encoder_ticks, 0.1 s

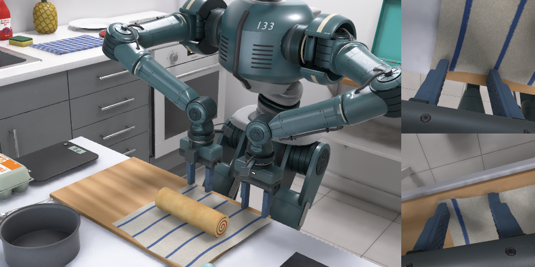R joints 90 5 -116 104 -97 65 -80, 332 32 30, 0 0 -100, 0 100 0, 50. L joints 92 54 -123 126 -109 64 -103, 331 211 31, 1 0 -100, 1 -100 0, 50. Torso joints 402. Base. Camera 1241 810 692, -70 -60 -40, -66 75 3
3070,2106,728,3229,946,2784,1141,50,3094,2658,653,3483,809,2779,876,50,402,0,0,2048

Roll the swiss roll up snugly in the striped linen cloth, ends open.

3058,2099,712,3215,935,2768,1141,50,3073,2648,646,3465,789,2763,880,50,406,0,0,2048
